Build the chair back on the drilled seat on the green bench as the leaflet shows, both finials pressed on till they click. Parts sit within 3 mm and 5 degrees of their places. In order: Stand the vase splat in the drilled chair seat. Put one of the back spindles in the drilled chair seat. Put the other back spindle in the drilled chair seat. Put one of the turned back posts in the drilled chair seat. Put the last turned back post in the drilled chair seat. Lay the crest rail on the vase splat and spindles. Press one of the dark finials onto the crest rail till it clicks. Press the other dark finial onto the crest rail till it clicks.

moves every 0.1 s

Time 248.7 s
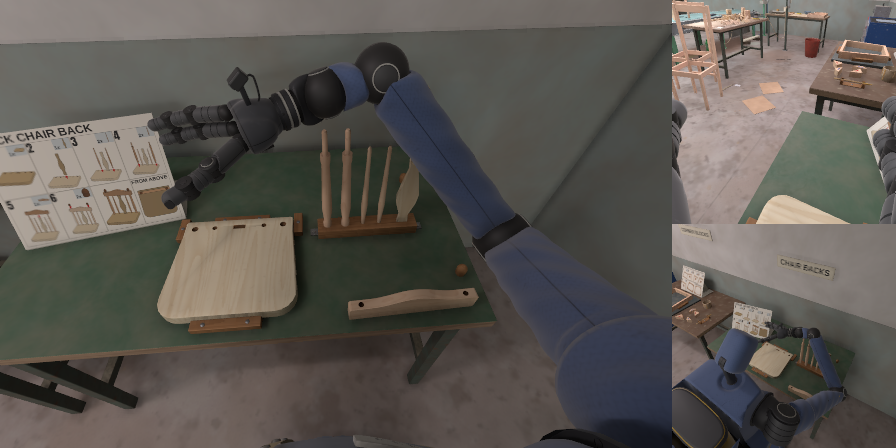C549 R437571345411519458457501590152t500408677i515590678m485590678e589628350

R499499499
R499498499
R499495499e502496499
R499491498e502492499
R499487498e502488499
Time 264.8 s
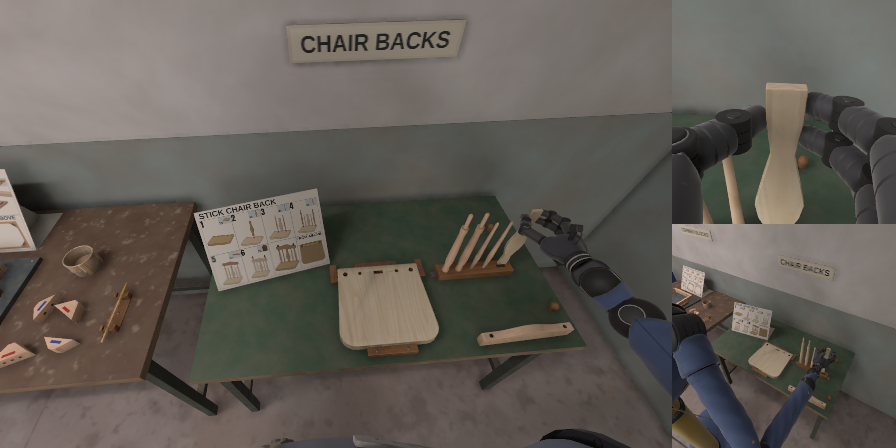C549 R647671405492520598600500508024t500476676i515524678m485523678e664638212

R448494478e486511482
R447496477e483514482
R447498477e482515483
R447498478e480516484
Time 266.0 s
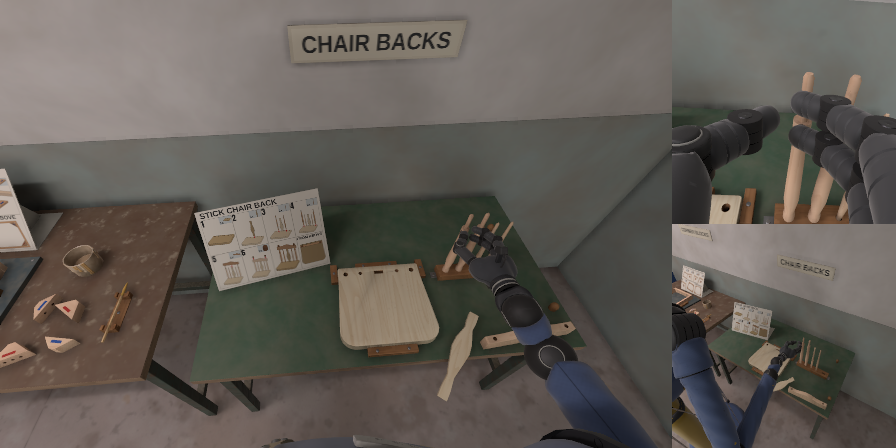C549 R596669388492520598600500508006t500486677i515514678m485514678e642657200

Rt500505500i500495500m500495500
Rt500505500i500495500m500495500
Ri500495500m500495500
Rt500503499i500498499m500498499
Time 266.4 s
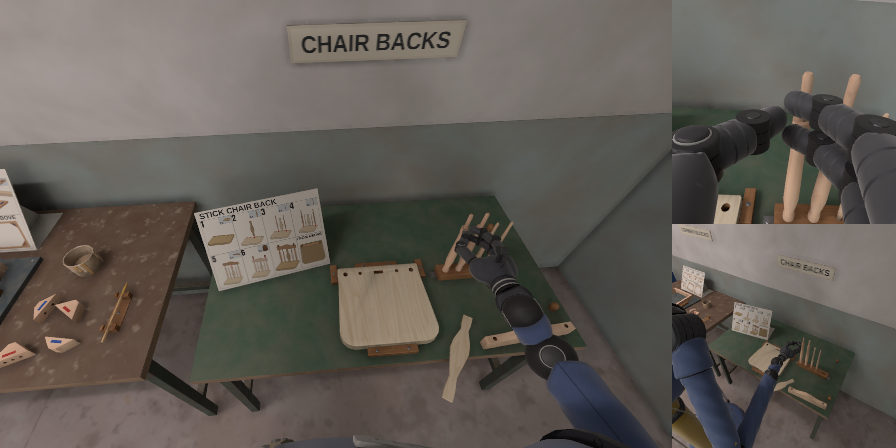C549 R595669388492520598600500508000t500491677i515508678m485509678e642657200

Rt500506497i500496498m500496498
Rt500507497i500495498m500495498
R499499498500500499500
R498501495499499496500t500495500i500505500m500506500
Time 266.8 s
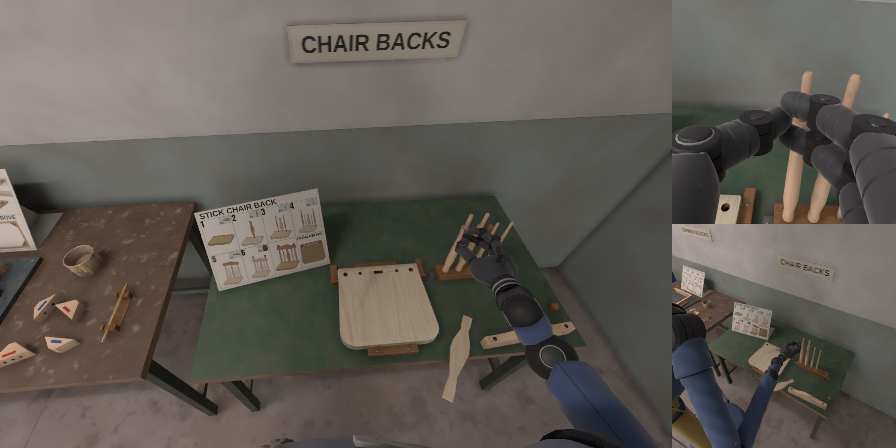C549 R595669388492520598600500508000t500494676i515506677m485507677e642657200

R497504492497499493500t500482501i500519501m500516501
R497507488496498489500t500476501i500519500m500524501
R497509486495497486500t500476501i500522501m500522501
R497510484494496484500i500514500
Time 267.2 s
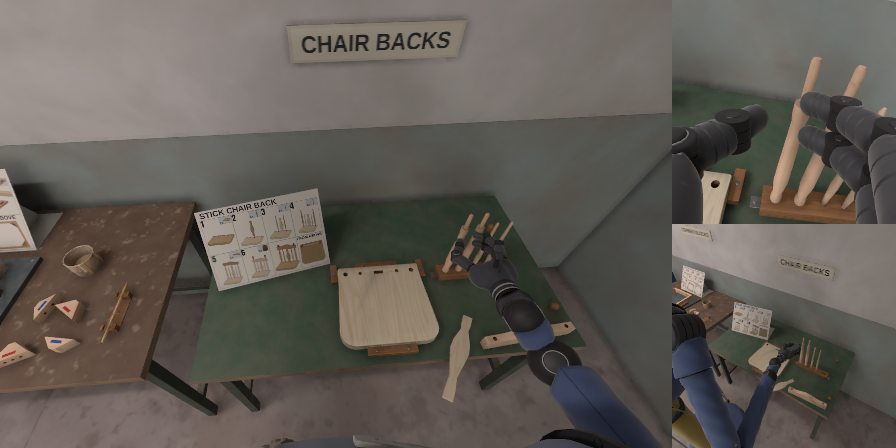C549 R595673383493526596598486512031t500472677i515525678m485527678e645654198

R497510483493496483500
R496511482493495483500
R496512482493495483500
R496512482493494483500e518482499
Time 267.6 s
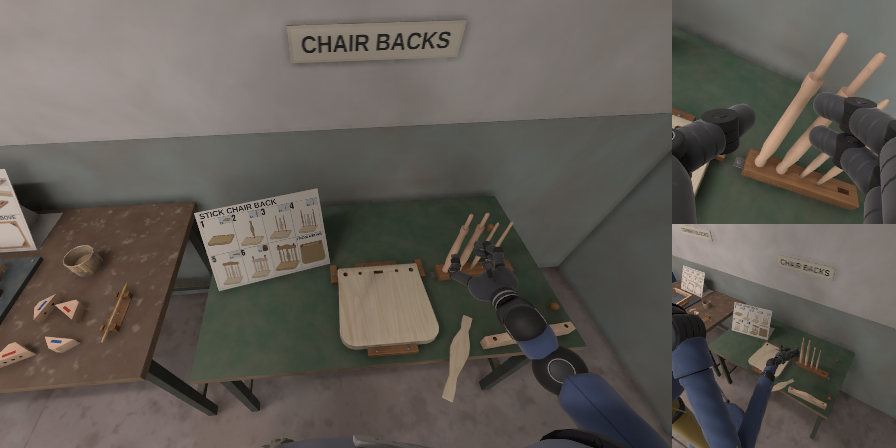C549 R594678376494537593591463520045t500465677i515533678m485533678e650649196

R496512482492494483500
R497512483492493484500
R496512483492493484500
R496511482493492484500
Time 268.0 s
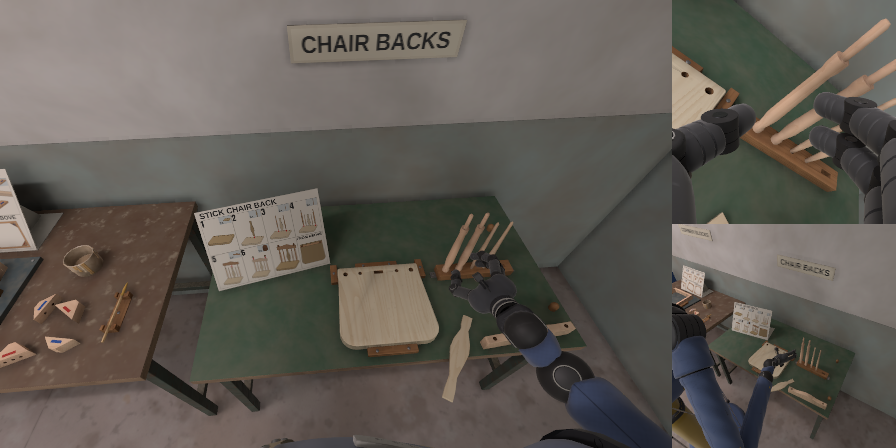C549 R593684369496548588577446533045t500465677i515533678m485533678e656643197

R495511482493492484500
R496512483492492485500
R496512483492491485500
R496512483492490485500
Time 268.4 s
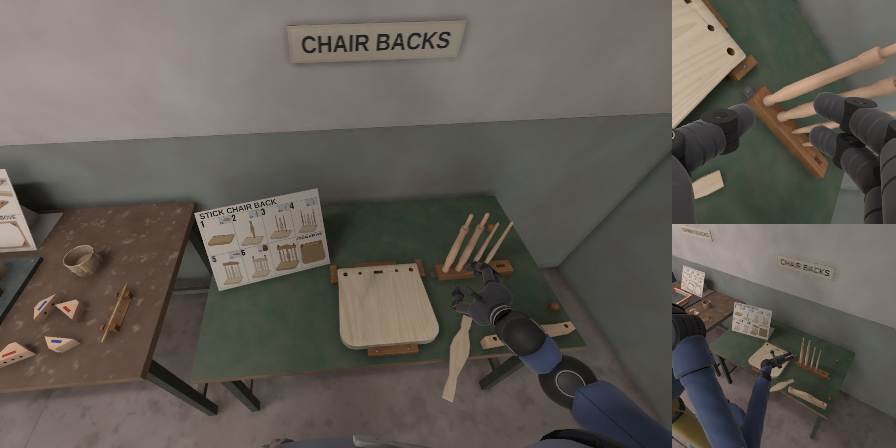C549 R592690362497558582558435548045t500465677i515533678m485533678e661638198

R496512483492490485500e520480511
R496512483492490486500e520480513
R496512482492490486500e518481513
R496512482491489486500e517482513
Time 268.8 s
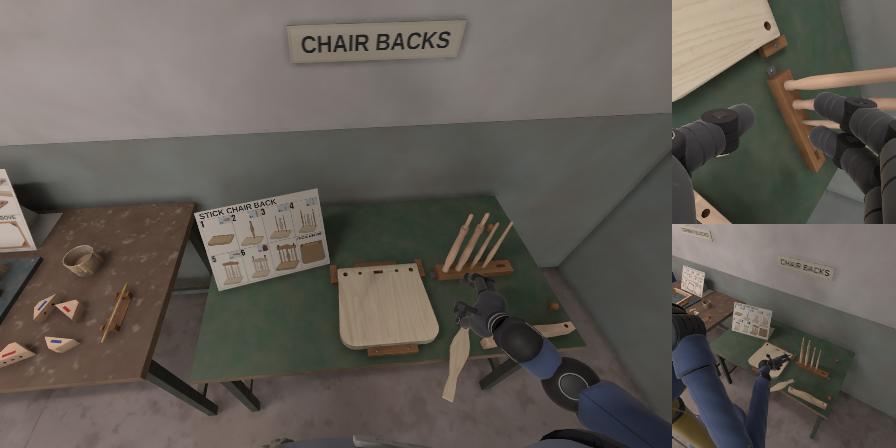C549 R590696355499567575536430562045t500465677i515533678m485533678e667632202

R496512483491488487500e517481515
R496512483491488488500e517482517
R496512483492488488500e518481519
R496512483492488488500e516482520
